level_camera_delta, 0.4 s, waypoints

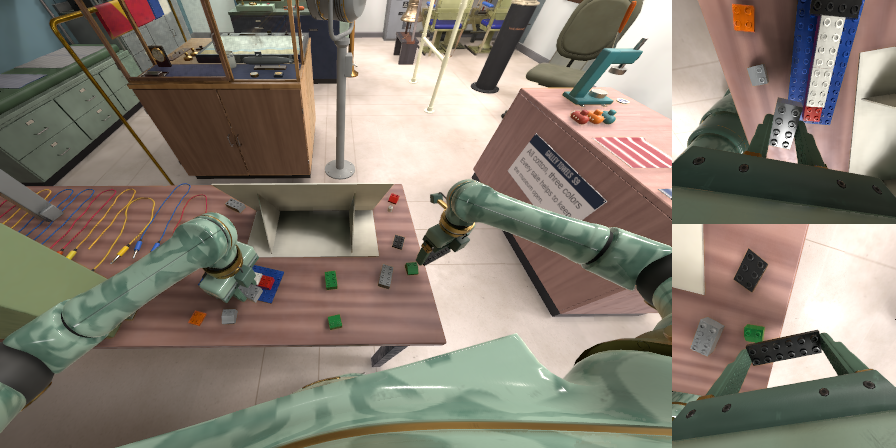R 276 540 322, 0 100 1, 89 0 47, 95. L -215 517 207, 0 100 -1, 37 1 93, 30. Base. Camera 614, 0 79 62, 100 0 0

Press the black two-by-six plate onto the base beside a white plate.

R356500481500472501490 L385494552501484500490 B500500500
